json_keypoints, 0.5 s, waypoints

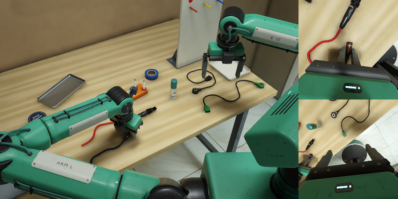R 577 27 997, 0 0 -100, 0 -100 0, 110. L 465 352 816, 21 -13 -97, -55 -83 -1, 18. Camera -272 295 1673, 73 -1 -68, -1 -100 0
{"right": {"points": [577.6, 27.0, 1117.2, 577.3, 91.9, 997.1, 577.4, -38.1, 997.3]}, "left": {"points": [440.6, 367.1, 932.4, 454.8, 335.8, 815.8, 476.0, 367.8, 816.1]}}

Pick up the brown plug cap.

{"right": {"points": [577.5, 27.0, 1117.1, 577.4, 91.9, 997.1, 577.4, -38.1, 997.1]}, "left": {"points": [441.6, 363.6, 943.0, 460.8, 338.7, 826.6, 472.7, 356.5, 826.8]}}
